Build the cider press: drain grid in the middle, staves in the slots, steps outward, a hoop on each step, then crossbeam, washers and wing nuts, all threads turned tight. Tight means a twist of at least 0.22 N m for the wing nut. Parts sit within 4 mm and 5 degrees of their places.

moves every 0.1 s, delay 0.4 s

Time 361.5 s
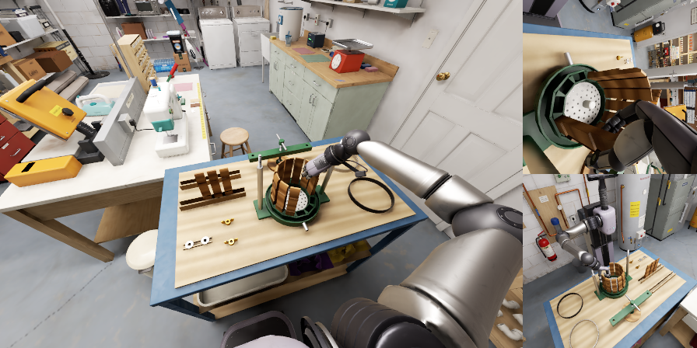C548 R545622358505588547407521469030t511503604i516545603m504546602r492534556e595572281 E484547

Rm500501501
Ri500502501
hold
Ri500501501
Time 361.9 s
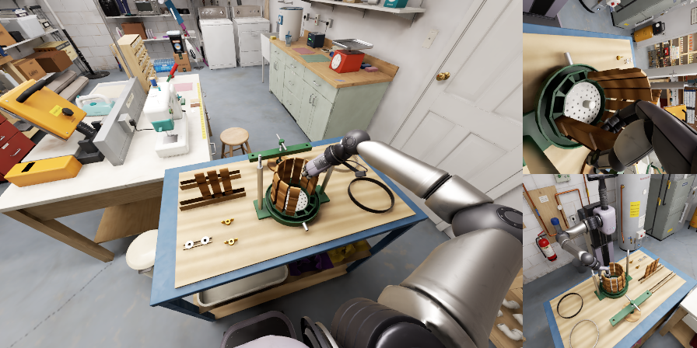C548 R545622358505588547407521469027t511506604i517545604m503547604r492534556e595572281 E484547

R499497499
R499487499
R498475499500501500500
R495460500499505499500
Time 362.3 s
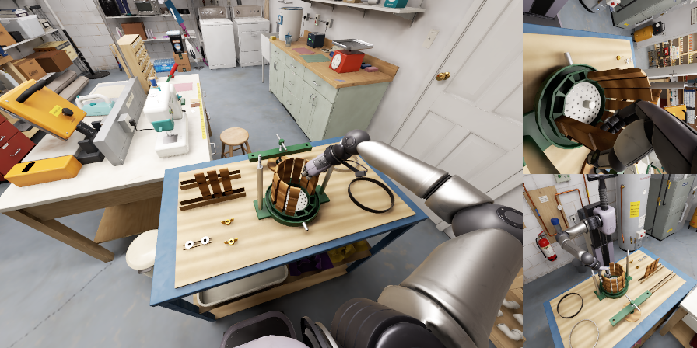C548 R545622358505588547407521469028t512507604i517547605m503548605r492534556e595572281 E484547

R489451500497511498500
R475447500494518497500
R460450500492523496500
R445459501489526496500
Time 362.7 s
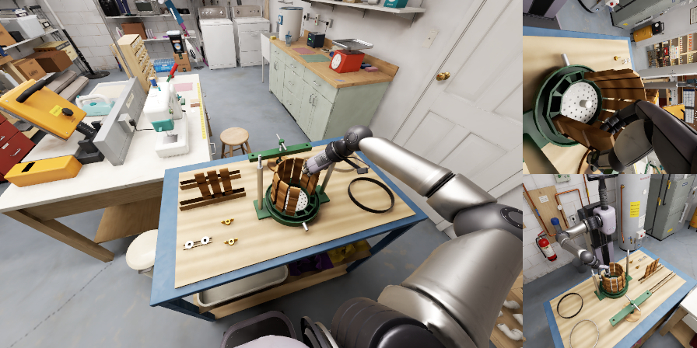C548 R545615358505588547407521470028t512507604i518548605m503548605r492534556e595570281 E484547

R436469503488528496500
R432479506487528498500
R430487508488529499500e447474534
R430493510488529502500
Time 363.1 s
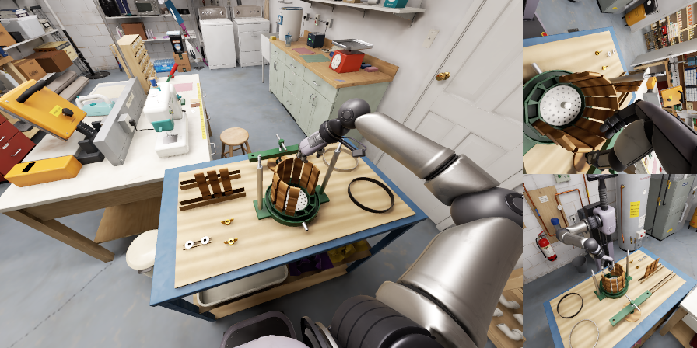C548 R531596358521592533403524495028t512507604i518548605m503548605r492534556e589562288 E484547

R430499511490530504500
R430504510492530505500
R431508507494530505500
R431511502496529505500e447495514
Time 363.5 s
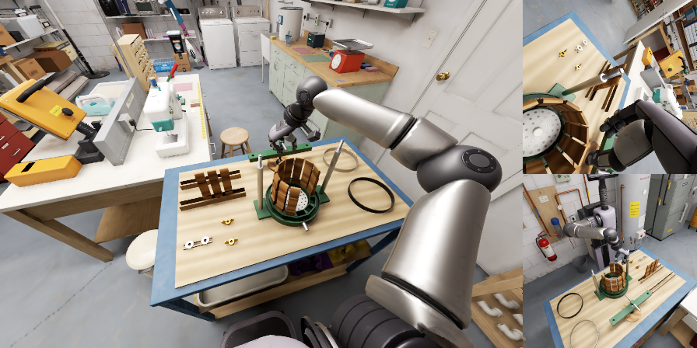C548 R511592360530595513406527521028t512507604i518548605m503548605r492534556e571552300 E484547

R432513499498528504500e447497510
R432514496499528503500e445499507
R432516494499528502500
R433519492499528502500
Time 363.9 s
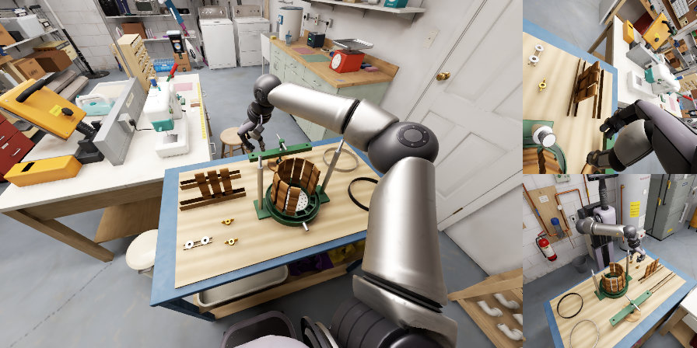C548 R487594363526596494417525550028t512507604i518548605m503548605r492534556e552548306 E484547

R435522491500529502500
R440528491499530503500
R448532491499530503500
R464534493499525503500e461521495
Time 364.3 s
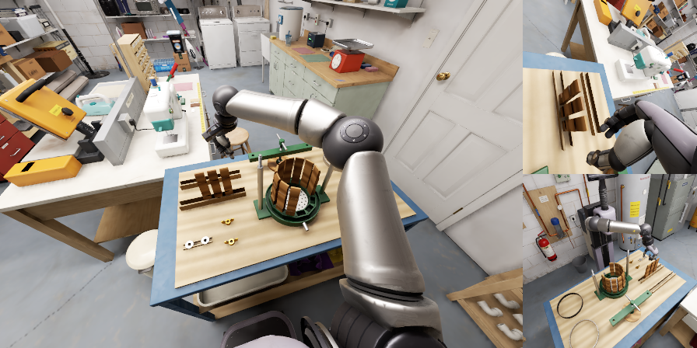C548 R464600361520597484438525574028t512507604i518548605m503548605r492534556e531547308 E484547

R480532496500518502500e478519498
R493529498500510502500
R499524499
R500516499
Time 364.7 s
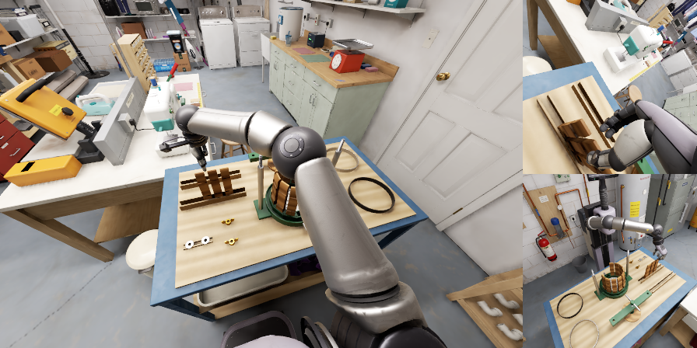C548 R445611358510597477466525591028t512507604i518548605m503548605r492534556e512553306 E484547

R500507499
hold
hold
hold
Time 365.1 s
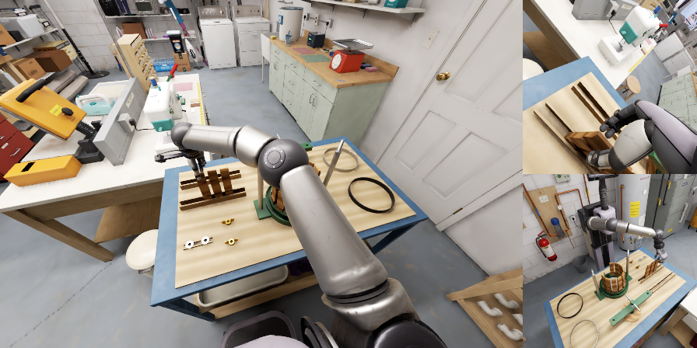C548 R443620358507597476474524593028t512507604i518548605m503548605r492534556e509557306 E484547

hold
hold
R501499499
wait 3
R500499498
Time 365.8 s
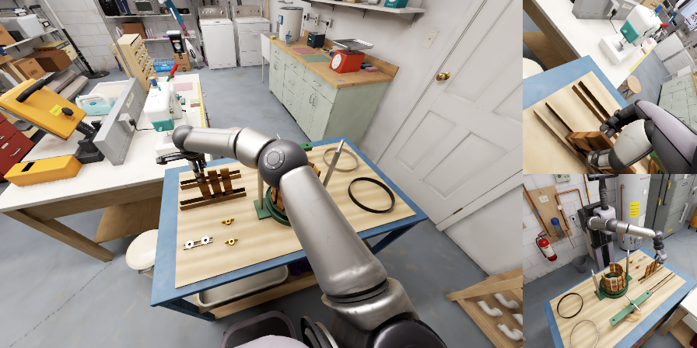C548 R443621358507597477474524593028t512507604i518548605m503548605r492534556e509558306 E484547

hold
Rt502512501i500494498m500493497
Rt501512500i500493497
Rt501512500m501493496
Rt501509499i500496498m501496497
Rt501506500i500497498
Rt501505500m500498498
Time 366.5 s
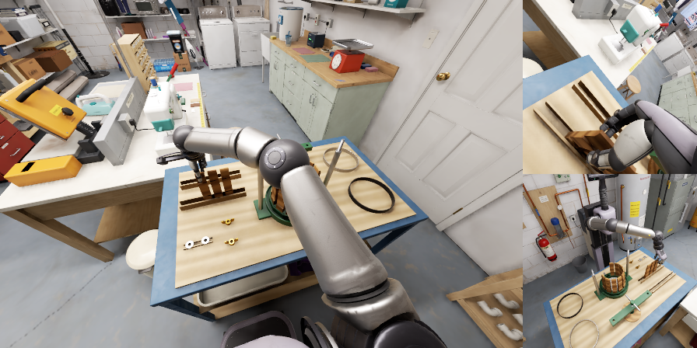C548 R443621358507597477474524593021t512511605i518545605m503545604r492534556e510557306 E484547

Rt501507500i499496498m500497497
Rt501509499m500496497
Rt501510499m500495496
Rm500494496
